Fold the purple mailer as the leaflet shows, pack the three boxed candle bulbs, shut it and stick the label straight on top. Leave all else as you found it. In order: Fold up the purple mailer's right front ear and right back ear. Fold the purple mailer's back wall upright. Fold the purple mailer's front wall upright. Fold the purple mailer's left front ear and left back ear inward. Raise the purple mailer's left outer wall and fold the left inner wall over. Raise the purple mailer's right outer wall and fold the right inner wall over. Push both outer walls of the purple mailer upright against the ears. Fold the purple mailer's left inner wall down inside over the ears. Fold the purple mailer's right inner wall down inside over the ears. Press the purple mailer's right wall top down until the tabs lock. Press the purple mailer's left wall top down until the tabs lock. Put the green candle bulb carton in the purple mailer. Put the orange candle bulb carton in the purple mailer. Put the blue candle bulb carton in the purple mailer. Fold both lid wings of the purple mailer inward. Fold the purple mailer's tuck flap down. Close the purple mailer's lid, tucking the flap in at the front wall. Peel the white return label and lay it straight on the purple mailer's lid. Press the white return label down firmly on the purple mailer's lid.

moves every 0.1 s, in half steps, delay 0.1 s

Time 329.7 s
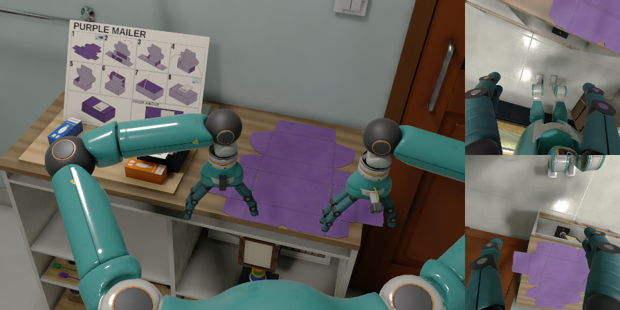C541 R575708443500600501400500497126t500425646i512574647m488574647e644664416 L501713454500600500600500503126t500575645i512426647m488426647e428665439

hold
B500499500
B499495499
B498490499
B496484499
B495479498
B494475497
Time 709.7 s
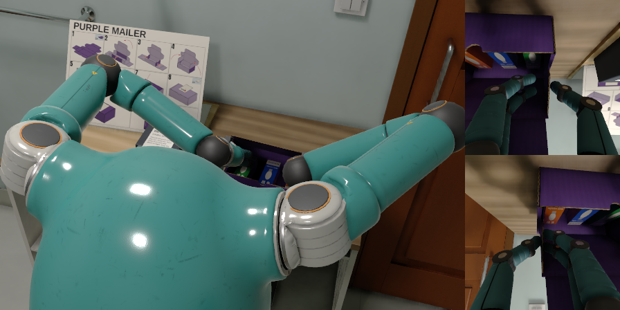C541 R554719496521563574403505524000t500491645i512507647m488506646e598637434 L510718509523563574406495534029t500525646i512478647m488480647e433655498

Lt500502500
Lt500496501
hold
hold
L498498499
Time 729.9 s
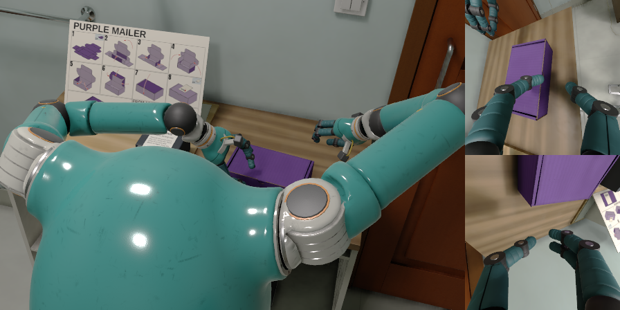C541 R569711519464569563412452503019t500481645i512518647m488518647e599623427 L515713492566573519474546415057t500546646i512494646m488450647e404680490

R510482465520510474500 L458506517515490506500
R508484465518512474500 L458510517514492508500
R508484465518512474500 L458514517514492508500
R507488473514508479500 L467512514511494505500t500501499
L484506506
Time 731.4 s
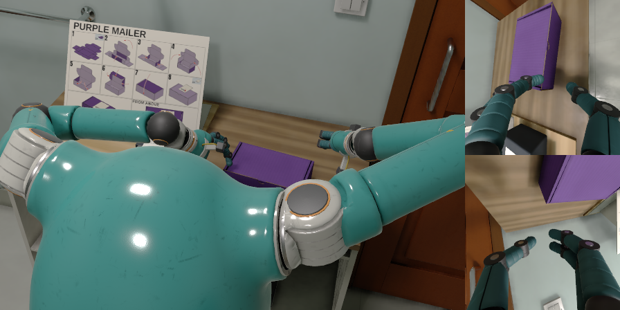C541 R572706509490562578403475507019t500481645i512518647m488518647e608625411 L503716497559573535478556420058t500547645i512494646m488449647e395681487

Re513534483
Re513536483
Re511534482
Re511538484
R499496502e512536480
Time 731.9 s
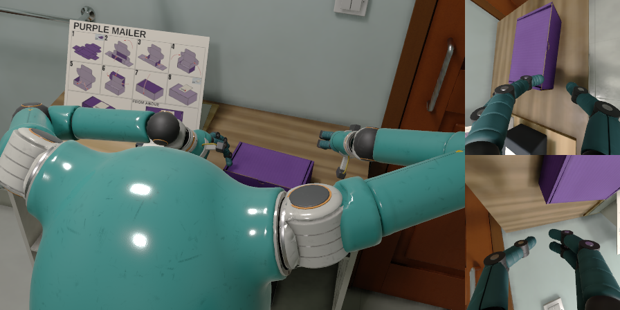C541 R572706509490562578403475507019t500481645i512518647m488518647e611634407 L503716497558573535478556420058t500547645i512494646m488449647e395680487

Re509540484
Re508540486
Re506540485
Re506546485
Re502546486
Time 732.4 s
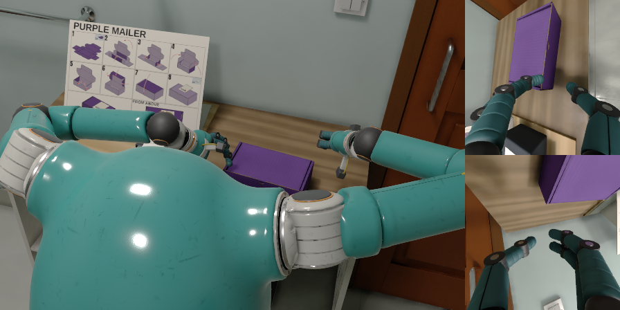C541 R572706509490562578403475507019t500481645i512518647m488518647e614645403 L503716497558573535478556420058t500547645i512494646m488449647e395681487

Re501540488
hold
hold
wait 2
B499500500
B490499502
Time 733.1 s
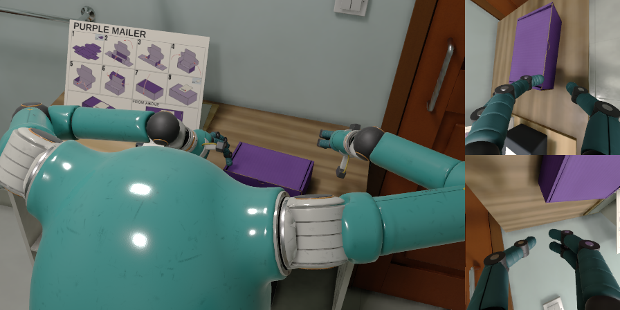C541 R572706509490562578403475507019t500481645i512518647m488518647e614652400 L503716497559573535478556420058t500547645i512494646m488449647e395680487

B475499505
B461499507
B454499508
B458499508
B472499506
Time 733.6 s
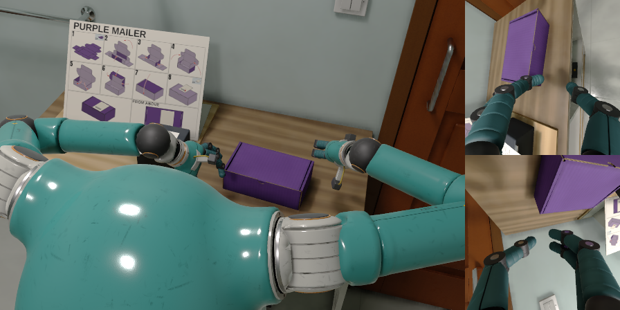C541 R566706497488562578403475505019t500481645i512518647m488518647e610652389 L497715483558573536479556420058t500547645i512494646m488449647e389680472

hold
hold
hold
R500500500
hold
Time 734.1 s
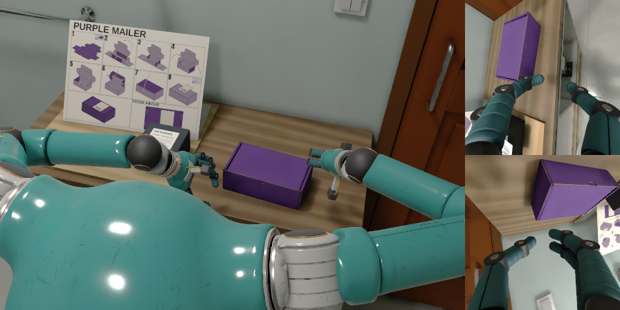C541 R564707492487562577403475504019t500481645i512518647m488518647e608652384 L495716478557573537480556420058t500547645i512494646m488449647e387680464

hold
hold
L469500521511494505500t500498500i500493501m500502500
L436500538524486511500t500489500i500475501m500510500
L419504546528482512500t500487500m500512500
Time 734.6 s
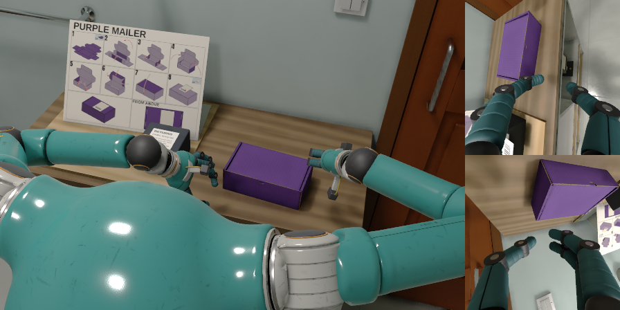C541 R564706491487562577403475504019t500481645i512518647m488518647e608652384 L492716479556573540480558421059t500547645i512494646m488449647e385680464

L416510548528482512500t500488500m500512500
L416512548528482512500t500495500m500512500e451492476
L417512546528482512500m500506500e453492475
L415510539527482514500t500493499i500505499m500504500e456496471
L412510532527480514500t500497500i500499500m500503500e458498470
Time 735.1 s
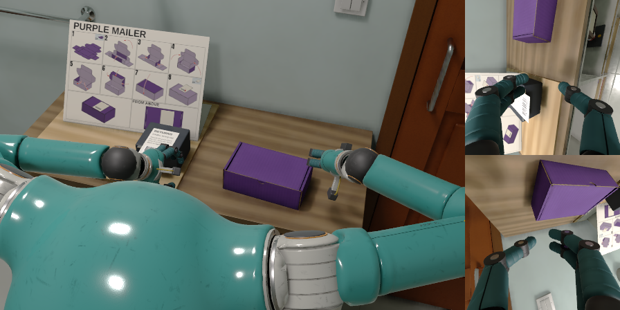C541 R564706491487562577403475504019t500481645i512518647m488518647e609652383 L470718492540564566485575436050t500534645i512470647m488465647e372678457

L419506523523482513500t500493499i500505499m500506499
L434502515520484510500t500501501i500497500m500504500
L463500506511490505500i500498500
L487502501503496503500
hold
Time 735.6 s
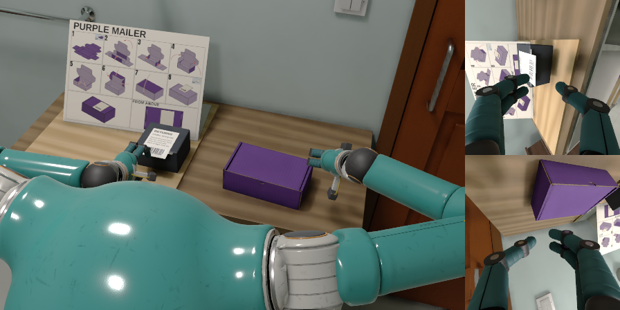C541 R564706491487562577403475504019t500481645i512518647m488518647e608652383 L451719498523553581486585449043t500530645i512471646m488470646e363678451

hold
L509504521t500495500i500504500m500504500
L518510540t500494500m500505500
L520512547i500505500m500505500
L517510544t500494500i500504500m500505500e519500515
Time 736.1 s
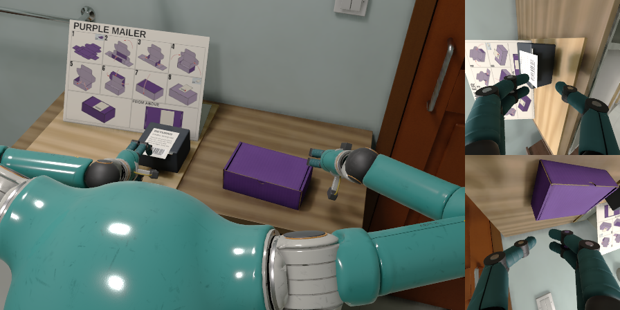C541 R564706491487562577403475504019t500481645i512518647m488518647e608652383 L453720502523553582486585449039t500528646i512472646m488472647e365679452

L512508539t500494500i500504500m500505500e515496512
L509508534t500494500i500504500m500505500e514498510
L510510532t500494500i500504500m500505500
L509510529t500494500i500504500m500505500
L505504520t500494500i500504500m500505500
